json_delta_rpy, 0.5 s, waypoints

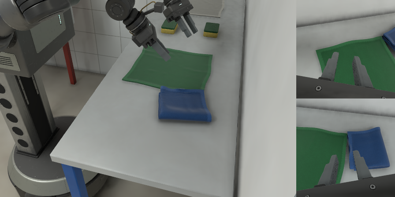R 609 -83 982, 65 10 -75, 31 -94 14, 32. L 657 143 959, 64 -31 -70, -46 -89 -3, 30. Camera 772 -848 1446, -21 74 -64, 96 28 0

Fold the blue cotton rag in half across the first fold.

{"done": true}
